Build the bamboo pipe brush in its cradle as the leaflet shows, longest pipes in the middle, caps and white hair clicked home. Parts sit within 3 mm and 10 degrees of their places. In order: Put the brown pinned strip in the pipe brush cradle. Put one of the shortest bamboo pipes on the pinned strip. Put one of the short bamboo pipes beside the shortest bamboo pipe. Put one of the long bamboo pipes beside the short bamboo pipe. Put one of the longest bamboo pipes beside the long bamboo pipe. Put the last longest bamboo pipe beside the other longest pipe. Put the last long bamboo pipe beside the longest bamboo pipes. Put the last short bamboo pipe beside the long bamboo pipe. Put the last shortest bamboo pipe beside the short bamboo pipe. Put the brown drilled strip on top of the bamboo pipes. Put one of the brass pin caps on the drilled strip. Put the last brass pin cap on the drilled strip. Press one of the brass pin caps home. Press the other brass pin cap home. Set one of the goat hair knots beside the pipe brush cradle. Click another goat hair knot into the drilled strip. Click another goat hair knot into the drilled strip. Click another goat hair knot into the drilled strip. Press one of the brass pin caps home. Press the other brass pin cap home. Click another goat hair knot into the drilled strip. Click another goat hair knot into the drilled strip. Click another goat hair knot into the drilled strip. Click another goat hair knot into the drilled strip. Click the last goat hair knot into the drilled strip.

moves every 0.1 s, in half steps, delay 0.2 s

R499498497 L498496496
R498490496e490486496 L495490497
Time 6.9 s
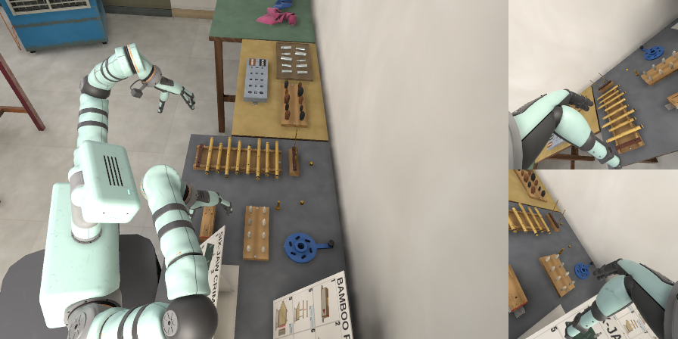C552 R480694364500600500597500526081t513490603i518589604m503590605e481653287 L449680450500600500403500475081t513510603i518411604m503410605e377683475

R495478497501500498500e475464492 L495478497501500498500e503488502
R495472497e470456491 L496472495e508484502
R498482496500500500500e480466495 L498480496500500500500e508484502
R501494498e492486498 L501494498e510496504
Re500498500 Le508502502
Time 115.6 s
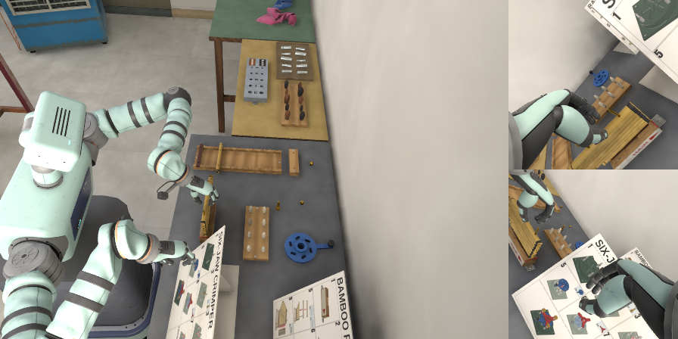C552 R462707336500600500598500522019t512524604i518555605m503556605e410675263 L473723393502600502400502505019t513476605i517445605m504445605e445688468

L504494594
L503510598500500500500
L503520595
L503532591
L503544586500498500500
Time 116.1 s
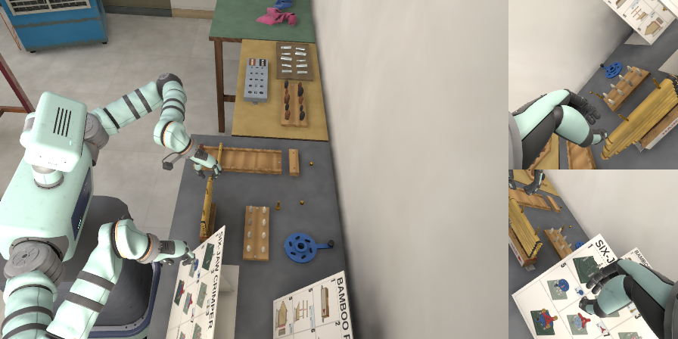C552 R462707336500600500598500522019t512524604i518555605m503556605e410675263 L474719416502600502400502506019t513476605i518445605m504445605e435688486

L503552584
L504554582499498502500
L503554579
L503554579499498502500
L503554579
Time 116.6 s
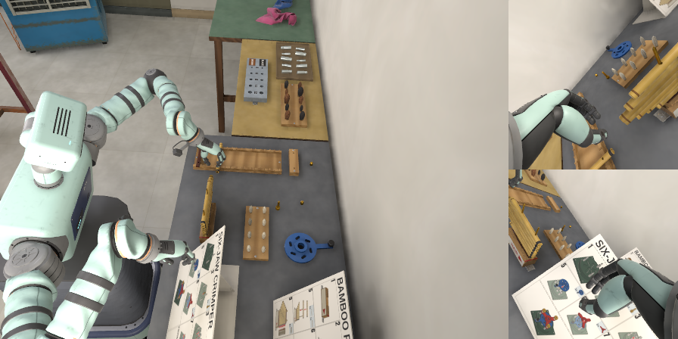C552 R462707337500600500598500522019t512524604i518555605m503556605e410675263 L476733439501600501400501504019t513476605i518445605m504445605e419697505

L502552577500498500500
L503548572500498500500
L501540559
L502528543500498500500
L499514525
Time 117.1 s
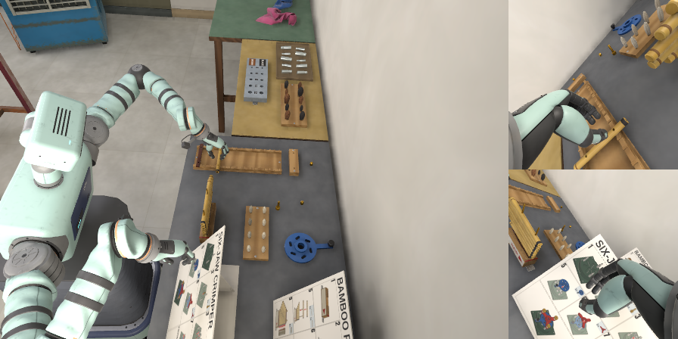C552 R462707337500600500598500522019t512524604i518555605m503556605e410675263 L478748460501600500400501503019t513476605i518445605m504445605e402699514

L498502511
hold
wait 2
L498498499
L498508499
L500524500499502502500
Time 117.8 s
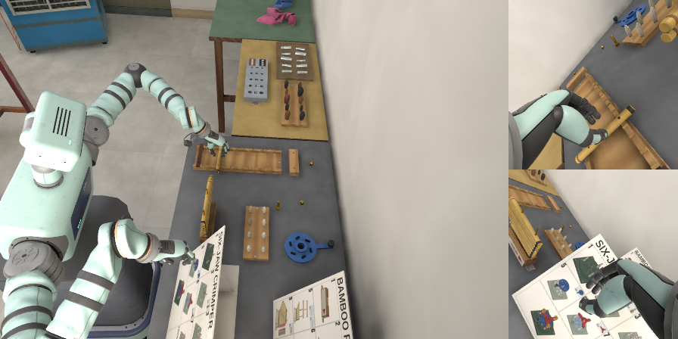C552 R462707337500600500598500522019t512524604i518555605m503556605e411675263 L478751465501600500400501502019t513476605i518445605m504445605e399699515

L500532500
L497532501
L497522501
L498508499
L498500499
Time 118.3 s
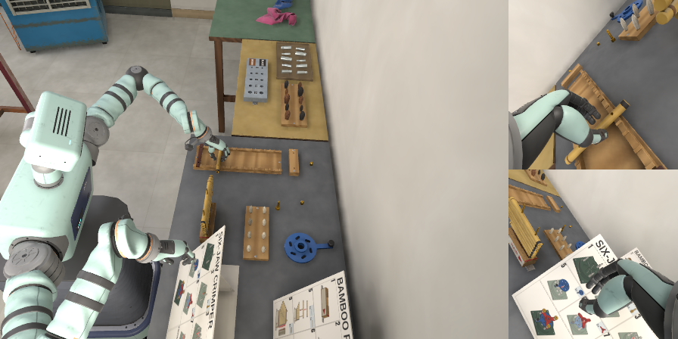C552 R462707337500600500598500522019t512524604i518555605m503556605e411675263 L478758465500600500400500503019t513476605i518445605m504445605e399702515

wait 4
L498496499
hold
L499496497
hold
hold
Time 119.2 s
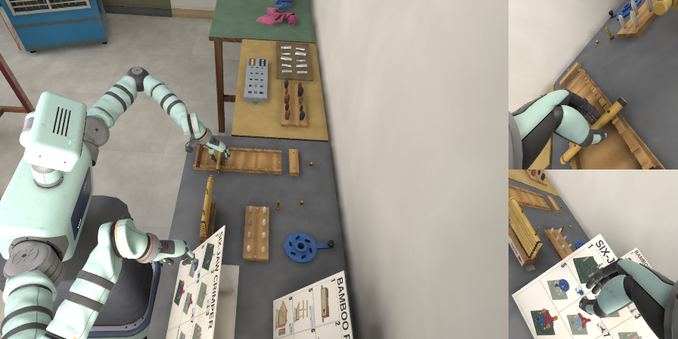C552 R462707337500600500598500522019t512524604i518555605m503556605e411675263 L478759465500600500400500503019t513476605i518445605m504445605e399703515

L496496502501502498500t500497500i500503500m499502500
Lt500495500i500505500m499504500
hold
Lt500496499i500502499m500501500
Lt501488496i499508497m501503499
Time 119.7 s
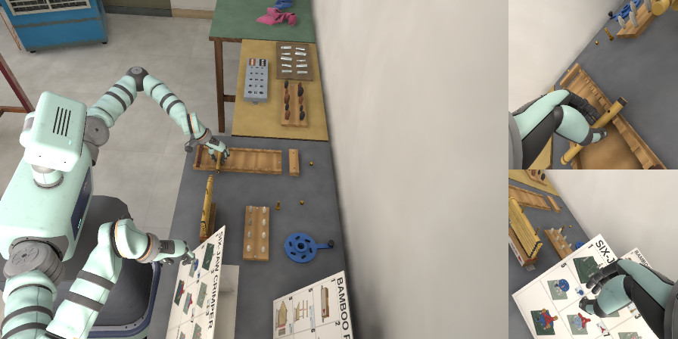C552 R462707337500600500598500522019t512524604i518555605m503556605e411675263 L478759465500600500400500504015t513474605i518447605m503447605e399703515

Lt502480492i499513495m501506498
Lt502478491i499514495m500507497
L497492501i499515494m500507497
L497474501m500507497
L498454496t502481492i499513495
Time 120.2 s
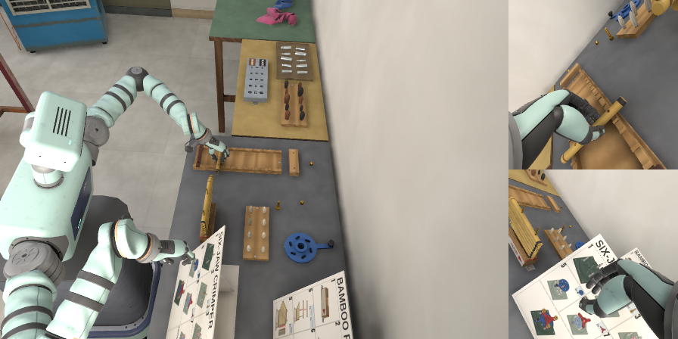C552 R462707337500600500598500522019t512524604i518555605m503556605e411675263 L478759465500600500400500504008t513470604i518450605m503449605e399703515

L497434482t502483493i500512495m500506497
L496420465502500501500t502485494i500510496m500505498
L496418449t502487495i500509497m500504498
L495420436i500509497
L492422432t501488496
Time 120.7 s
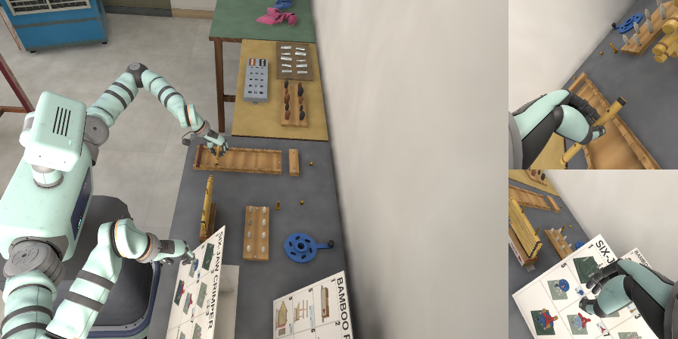C552 R462707337500600500598500522019t512524604i518555605m503556605e411675263 L478743460500600501400500504008t513470604i517450605m503449605e401698514

L492424432
L493426430
L494428426
L494442419
L493458409
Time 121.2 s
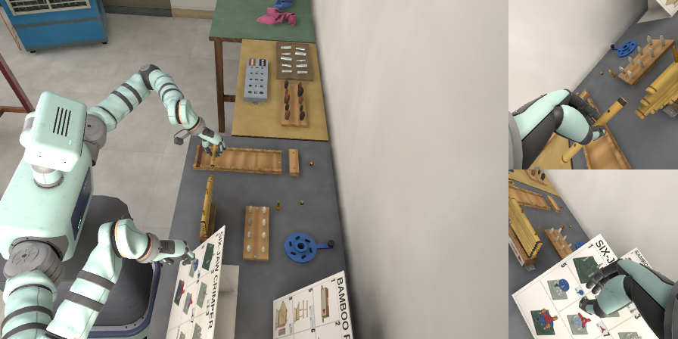C552 R462707337500600500598500522019t512524604i518555605m503556605e411675263 L476723441500600501400500504008t513471604i518450605m503449604e414694507

L493476404
L492490401
L491498400
L490500402
L491502408e546494420
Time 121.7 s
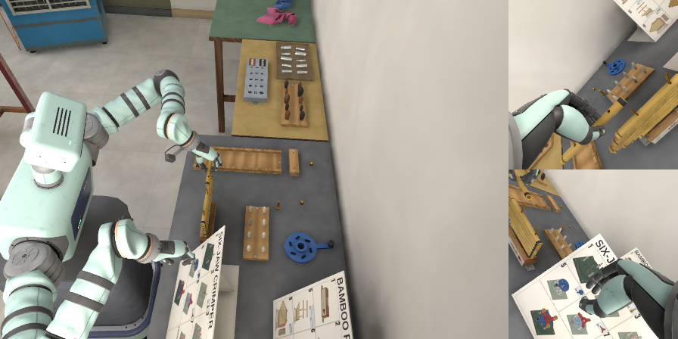C552 R462707336500600500598500522019t512524604i518555605m503556605e411675263 L475716415500600501400500504008t513471604i518450605m503449604e432687490

L491504415
L492508436
L493510461
L496506484
hold
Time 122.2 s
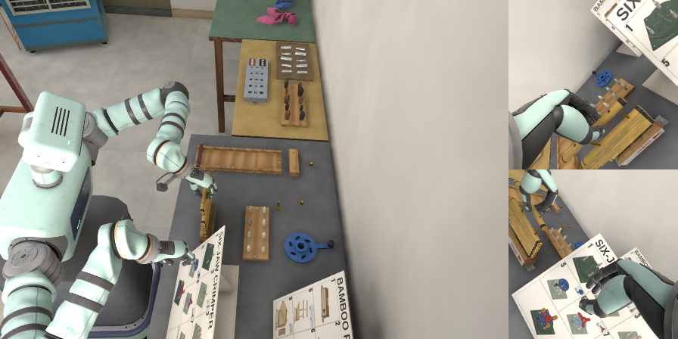C552 R462707336500600500598500522019t512524604i518555605m503556605e410675263 L473718394500600501400500504008t513471604i518450605m503449604e443683469

hold
hold
hold
L497496501
L499498502498500499500
L499502502497500498500
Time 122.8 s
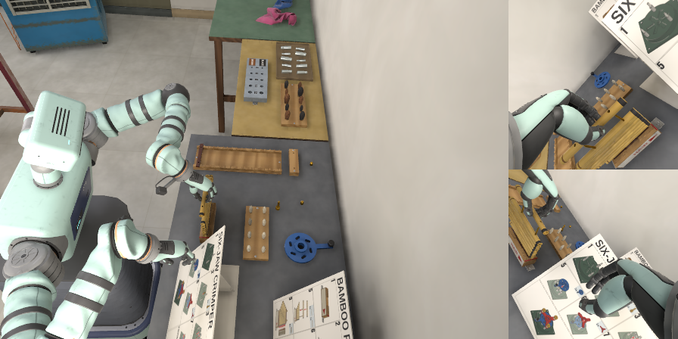C552 R462707336500600500598500522019t512524604i518555605m503556605e410675263 L473719392500600501400500504008t513471604i518450605m503449604e444683467

L499506502497500498500
L499508502
L498508503
L498506503
L499502502
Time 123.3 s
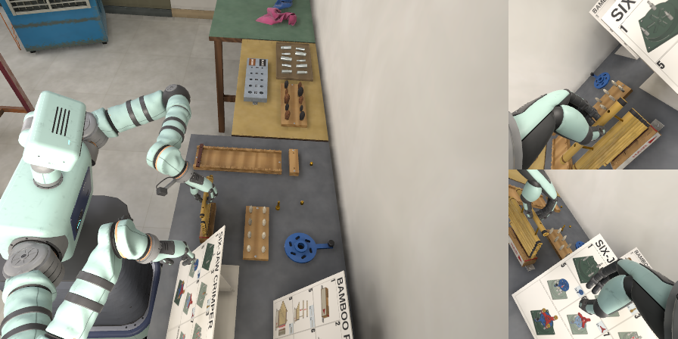C552 R462707336500600500598500522019t512524604i518555605m503556605e410675263 L473721392501600499400501504008t513471604i518450605m503449604e444685468

L497500501
hold
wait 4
L498496503
hold
hold
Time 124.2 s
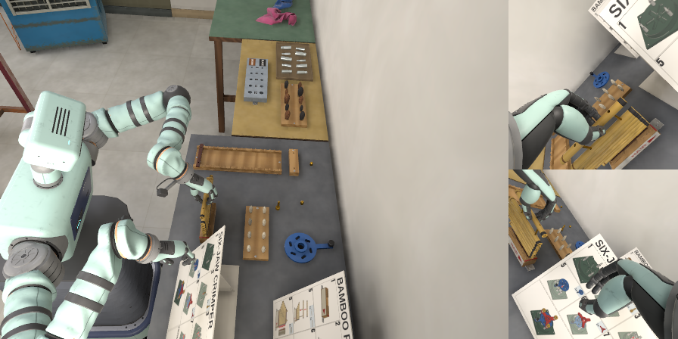C552 R462707336500600500598500522019t512524604i518555605m503556605e410675263 L473722392501600499400501504008t513471604i518450605m503449604e445686468

hold
L497508501499500497500
L497520501
L497526501
L497524501
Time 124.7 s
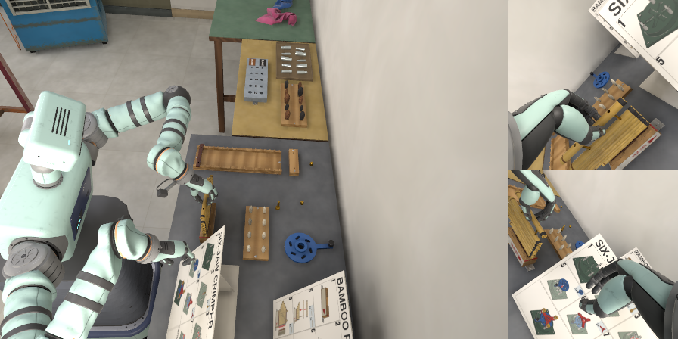C552 R462707336500600500598500522019t512524604i518555605m503556605e410675263 L473724392502600499400502504008t513471604i518450605m503449604e445687468

L497514501
hold
hold
hold
Lt500494498i500504498m500502499
Lt500499500i500501500m500501500
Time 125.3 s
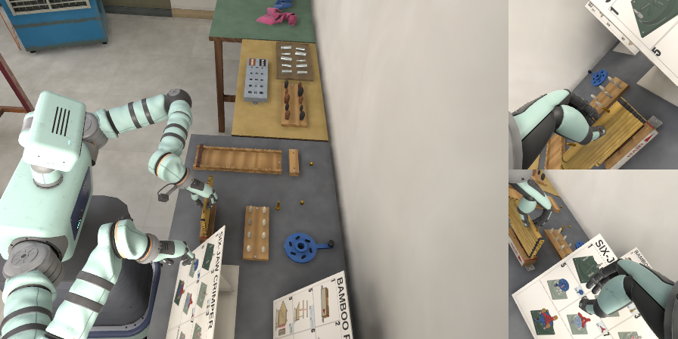C552 R462707336500600500598500522019t512524604i518555605m503556605e410675263 L473728392502600499400502504008t513471604i518450605m503449604e445690468

Lt500501500i500499500m500499500
Lt500501500i500498500m500498500
Lt500502500i500498500m500497500
Lt500502500i500497500m500497500
Lm500498500
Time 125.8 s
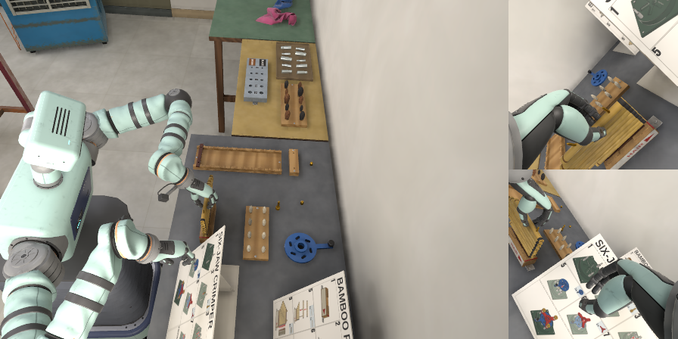C552 R462707336500600500598500522019t512524604i518555605m503556605e410675263 L473728392502600499400502504012t513473604i518449605m503448605e445690468

Lt500502500
L496486502t500502500i500499500
L496464502e499490497
L494450517i500499500
L490446543
